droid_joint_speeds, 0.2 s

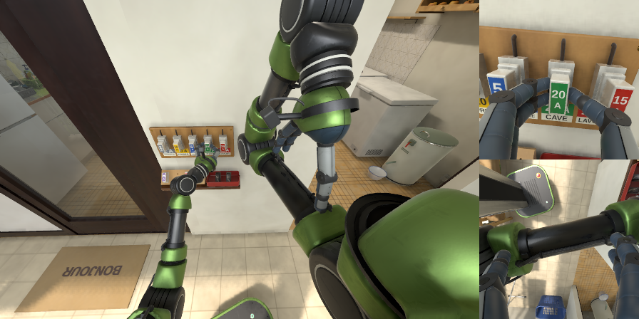R joints 4 78 131 -5 112 3, 258 -224 1312, 2 1 -100, 98 -19 1, 126, tips 0 -75 146, 12 74 147, -12 74 147. L joints -27 23 100 49 -46 50, 705 -144 1082, 94 -34 0, -34 -94 -2, 17, tips 0 17 144, 12 -17 146, -12 -17 147. Torso joints 514. Base. Camera 111 -36 1530, 68 -31 -67, -41 -91 0

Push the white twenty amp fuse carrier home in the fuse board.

[0.00, 0.00, 0.00, 0.00, 0.00, 0.00, 0.00, 0.000, 0.000, 0.000, 0.000, 0.000, 0.000, 0.000, 0.000, 0.000, 0.00, 0.00, 0.00, 0.00, 0.00, 0.00, 0.84, 0.000, 0.019, 0.002, 0.000, -0.019, 0.003, 0.000, -0.019, 0.003, 0.000, 0.000, 0.000, 0.00]
